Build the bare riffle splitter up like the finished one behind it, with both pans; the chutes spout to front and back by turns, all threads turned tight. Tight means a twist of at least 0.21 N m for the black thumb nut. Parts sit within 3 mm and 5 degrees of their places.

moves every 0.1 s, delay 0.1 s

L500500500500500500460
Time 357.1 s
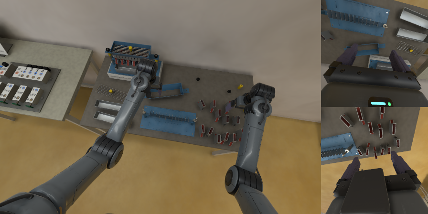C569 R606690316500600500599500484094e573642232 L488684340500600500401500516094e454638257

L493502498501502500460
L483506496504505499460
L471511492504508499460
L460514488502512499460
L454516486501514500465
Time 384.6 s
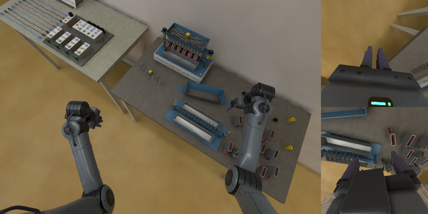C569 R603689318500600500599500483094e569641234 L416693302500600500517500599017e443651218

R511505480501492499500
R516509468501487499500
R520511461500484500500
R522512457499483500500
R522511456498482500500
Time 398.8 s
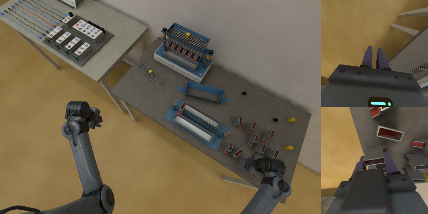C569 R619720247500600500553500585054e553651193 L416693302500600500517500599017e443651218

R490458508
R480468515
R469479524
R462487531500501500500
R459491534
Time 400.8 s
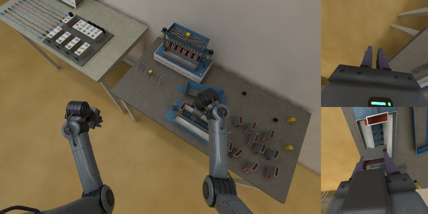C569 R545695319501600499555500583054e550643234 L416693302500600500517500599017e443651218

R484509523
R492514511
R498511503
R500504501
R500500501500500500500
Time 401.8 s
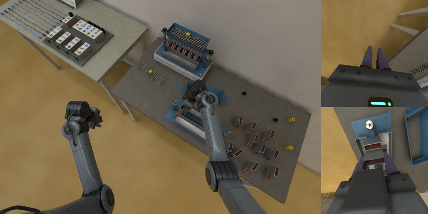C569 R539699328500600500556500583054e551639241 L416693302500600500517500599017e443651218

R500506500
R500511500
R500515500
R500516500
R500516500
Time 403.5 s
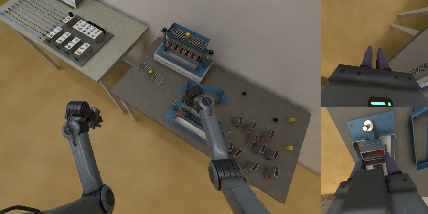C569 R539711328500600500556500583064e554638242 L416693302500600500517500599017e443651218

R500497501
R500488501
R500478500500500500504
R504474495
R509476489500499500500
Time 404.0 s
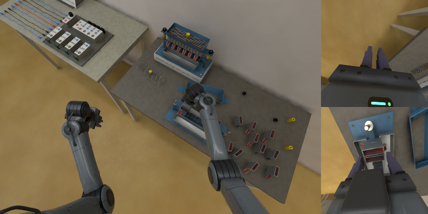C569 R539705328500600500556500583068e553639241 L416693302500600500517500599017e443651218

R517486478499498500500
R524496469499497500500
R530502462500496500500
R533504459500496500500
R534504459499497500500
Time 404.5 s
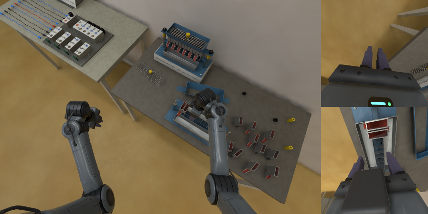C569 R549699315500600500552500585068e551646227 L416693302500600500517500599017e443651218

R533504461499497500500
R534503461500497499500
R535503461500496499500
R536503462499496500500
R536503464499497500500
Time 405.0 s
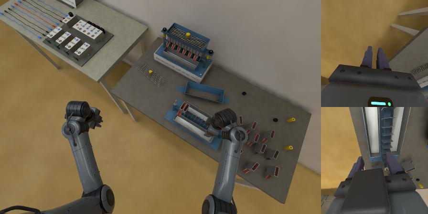C569 R570701290500600500545500589068e546651207 L416693302500600500517500599017e443651218

R535505466500497500500
R536508468500497500500
R536514474500497499500
R538519482500497499500
R540522492499497500500
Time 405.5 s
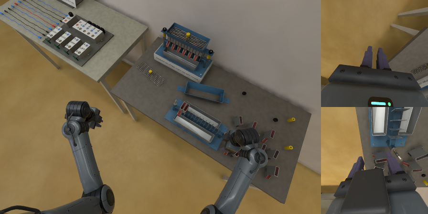C569 R590706274500600500540500592068e548651200 L415693302500600500517500599017e443651218

R538523501
R526522504
R512520502
R503512500
hold
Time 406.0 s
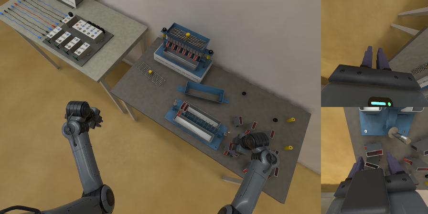C569 R604718273500600499538501592068e562651200 L415693302500600500517500599017e443651218

R499500500501499500500
hold
hold
R500510501
R500520501
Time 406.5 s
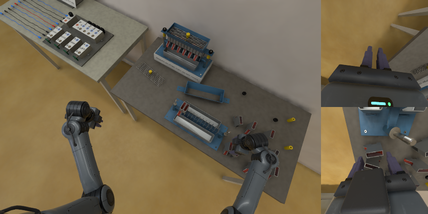C569 R604718273500600500537500593068e563651200 L416693302500600500517500599017e443651218

R501523499
R501521499500501500500
R500512500
R500503500
R500500500
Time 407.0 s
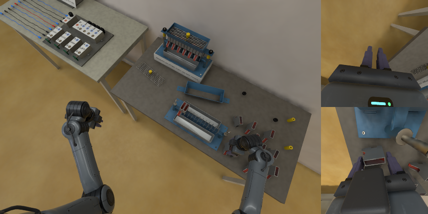C569 R604728273500600500538500592068e569650198 L416693302500600500517500599017e443651218

R500500500500500500481
hold
hold
hold
hold
hold
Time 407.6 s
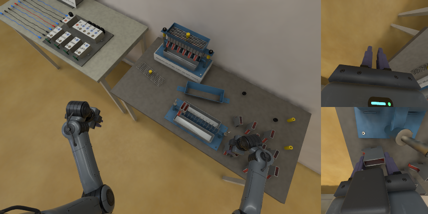C569 R604728273500600500538500592054e569650198 L416693302500600500517500599017e443651218

R500499500
R498489500
R494478499
R481473497
R468472496500502500500
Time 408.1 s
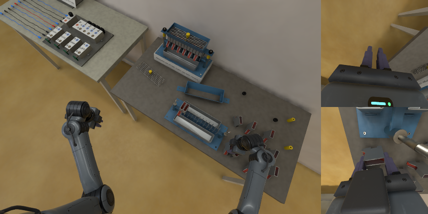C569 R602721273500600500538500592054e561651198 L416693302500600500517500599017e443651218

R462471503
R462469513499503500500
R465466522499503500500
R468467527500503500500
R470472529500503500500
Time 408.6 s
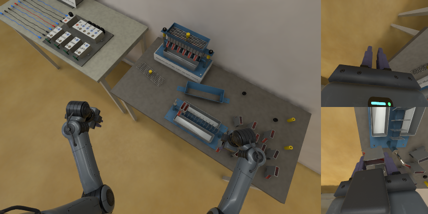C569 R584706277500600500542500591054e547651200 L416693302500600500517500599017e443651218

R471479529500503500500
R469488533500503500500
R466494538500504500500
R465496542500504501500
R465496542501504501500
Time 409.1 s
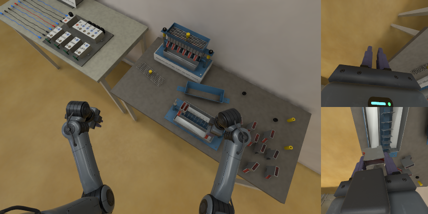C569 R567696295501600500548500588054e546650212 L416693302500600500517500599017e443651218

R466496543501504500500
R467497542500504500500
R470498539500503500500
R475501534501502501500
R484509522501502501500
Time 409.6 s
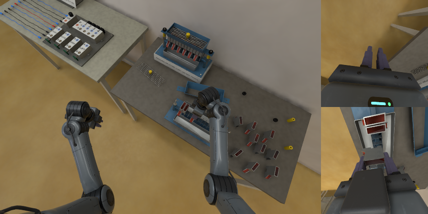C569 R548695318501600499554500584054e550644231 L416693302500600500517500599017e443651218

R492515511
R497511503
hold
R500500500
hold
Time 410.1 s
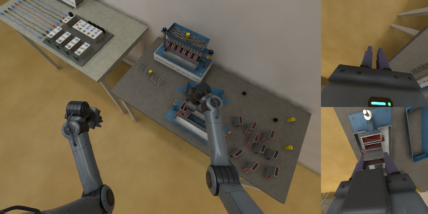C569 R544699325500600500556500583054e552641237 L415693302500600500517500599017e443651218

hold
R499501501
R499502501
R499503500
R500506500
R500511500
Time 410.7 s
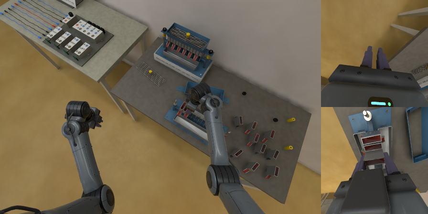C569 R543700325500600500556500583054e553641237 L416693302500600500517500599017e443651218

R500515500
R500517500
R500516500
R500512500
R500509500
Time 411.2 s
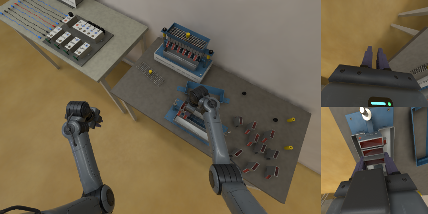C569 R543709325500600500556500583054e555641238 L416693302500600500517500599017e443651218

hold
hold
hold
R500501500500500500510
hold
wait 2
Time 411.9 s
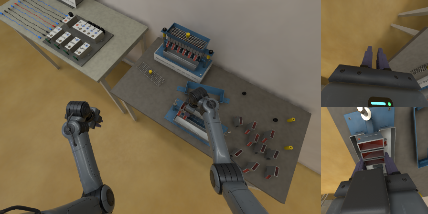C569 R543711325500600500556500583064e555640239 L416693302500600500517500599017e443651218

R501493500
R500481500
R503474498500500500504
R508474494
R518481487
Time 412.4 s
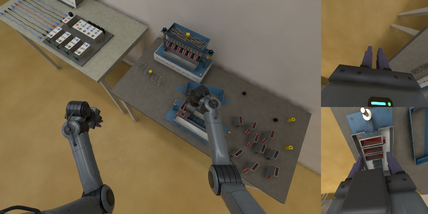C569 R544702324500600500556500583068e553642236 L415693302500600500517500599017e443651218

R530494479
R539503472
R543505469
R543505469
R543505469
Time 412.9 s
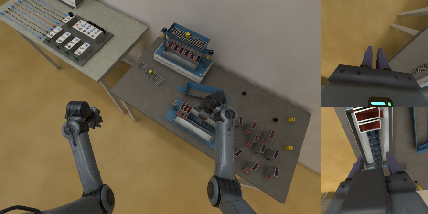C569 R563700311500600500556500583068e554647223 L416693302500600500517500599017e443651218

R543506468
R543506467
R541505468500501499500
R537504470500504499500
R530504475499513500500
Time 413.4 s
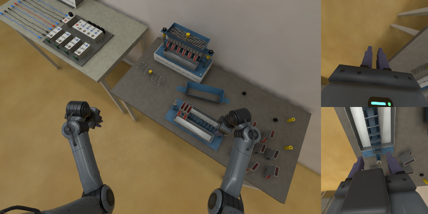C569 R586703293500600501557499582068e554650212 L416693302500600500517500599017e443651218

R522503482499525500500
R517502486500533500500
R516502486500535500500
R516502486500536500500
R516502487500536499500
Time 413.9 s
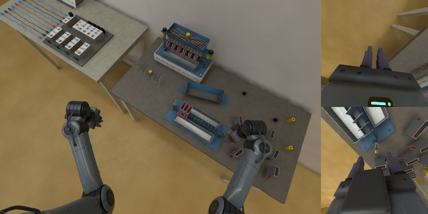C569 R598704283499600500591500542068e554651206 L416693302500600500517500599017e443651218

R516502486500535499500
R516502485500535500500
R516502485500536500500
R515502486500536500500
R515502485500535500500
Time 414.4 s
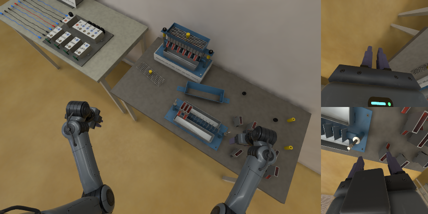C569 R606705276500600500598500480068e554651202 L416693302500600500517500599017e443651218

R515502484499535500500
R515502484499535500500
R515502485500535500500
R515502484500535500500
R514502484500535500500
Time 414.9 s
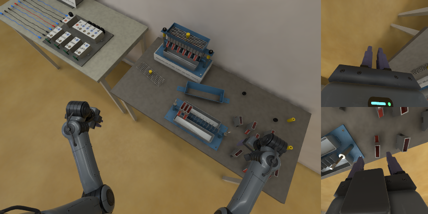C569 R615707266499600500558500419068e555651199 L416693302500600500517500599017e443651218

R514502484500536499500
R514502484500536499500
R514502483500535500500
R514502484500535500500
R514502484500535500500
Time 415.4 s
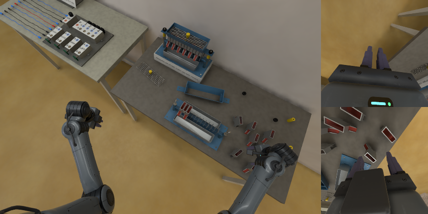C569 R622708258500600500499500400068e556651197 L416693302500600500517500599017e443651218

R514503483499535500500
R514507484499535500500
R514512484500535500500
R511518487500528500500
R506522492500517500500
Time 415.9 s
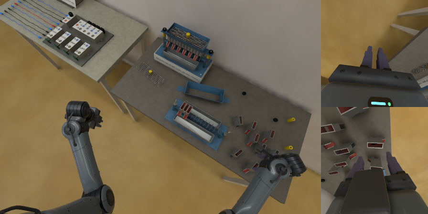C569 R630712248499600500432500427068e557651200 L416693302500600500517500599017e443651218

R502517496500508499500
R500508498
hold
R501500500500500500500
hold
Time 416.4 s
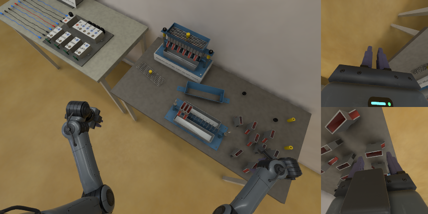C569 R632718247500600500424500435068e556651202 L416693302500600500517500599017e443651218

hold
R500510500
R500520501
R499523501e498499508
R500520501500500500481
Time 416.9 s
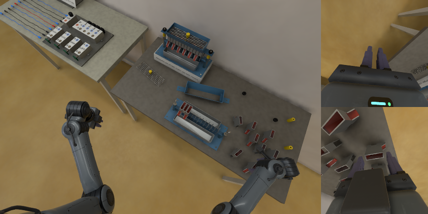C569 R632724247500600500424500435068e556651205 L415693302500600500517500599017e443651218

R500513499
hold
hold
hold
hold
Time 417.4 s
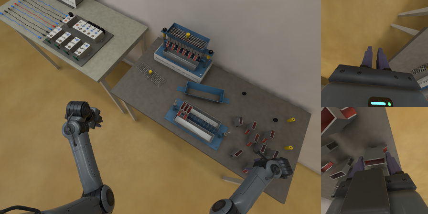C569 R632728247500600500424500435057e556651206 L416693302500600500517500599017e443651218

R499501499
R498490500500499500500
R496478501500495500500
R488469502500484500500
R479465503500473500500
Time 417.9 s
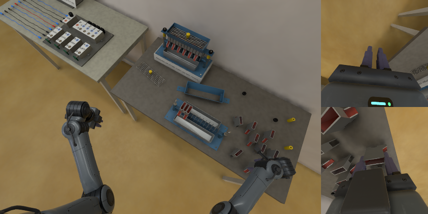C569 R630721247500600500429500430054e554651200 L416693302500600500517500599017e443651218

R473465504500467501500
R472468505500466501500
R473477506500466500500
R473486506500465500500
R474492506500465501500
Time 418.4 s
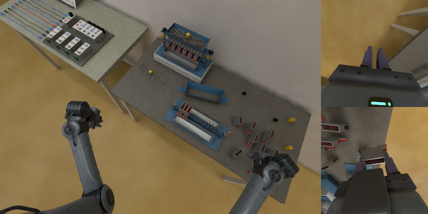C569 R616705250501600500484500401054e549651188 L416693302500600500517500599017e443651218

R475495507500466501500
R476497509500466500500
R476497509500466500500
R477497510500466500500
R479497511500466500500
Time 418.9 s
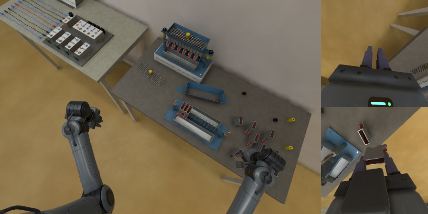C569 R602703254500600500548500412054e544650184 L416693302500600500517500599017e443651218

R480497512500466500500
R480496513500466501500
R481496515500466501500
R482496516500466500500
R483497516500466500500
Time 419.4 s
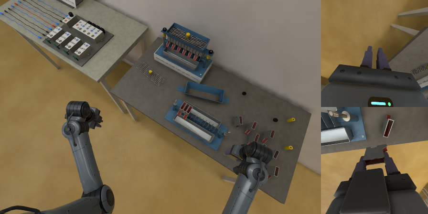C569 R592701261500600500589500455054e543650185 L415693302500600500517500599017e443651218

R483497516500466500500
R483497517500466500500
R484497517500466500500
R485496517500466501500
R484496518500466501500
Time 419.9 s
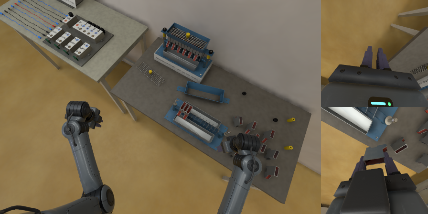C569 R582700271500600500597500526054e544651191 L416693302500600500517500599017e443651218

R484497518500466500500
R485496519500466500500
R485496520500469500500
R483496523500474500500
R478496530500485500500
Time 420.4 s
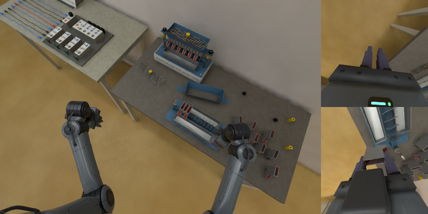C569 R573698282500600500563500578054e544651200 L416693302500600500517500599017e443651218

R473496539501495500500
R472496543
R472496544
R473495545
R474495545
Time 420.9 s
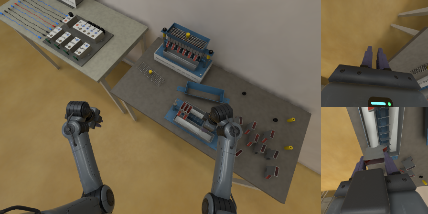C569 R558696304501600500556500583054e550648219 L416693302500600500517500599017e443651218

R477498540
R481502534
R488509522
R494514511
R498511503
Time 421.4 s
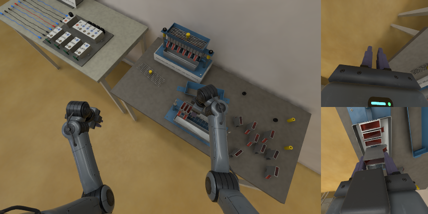C569 R549697321501600500556500583054e552644232 L415693302500600500517500599017e443651218

hold
hold
hold
R500501500
R500502500
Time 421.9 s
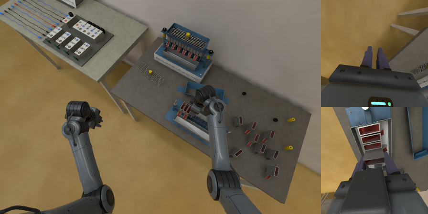C569 R548699322500600500556500583054e553643233 L416693302500600500517500599017e443651218

R500504500
R500506500
R500511500
R500515500
R500516500
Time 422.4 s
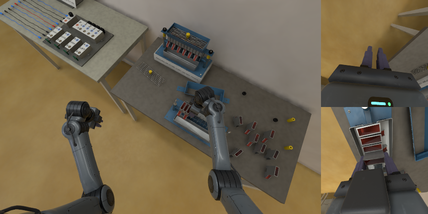C569 R548705322500600500556500583054e555643233 L416693302500600500517500599017e443651218

R500516500
R500513500
R500509500
R500504500
R500501500
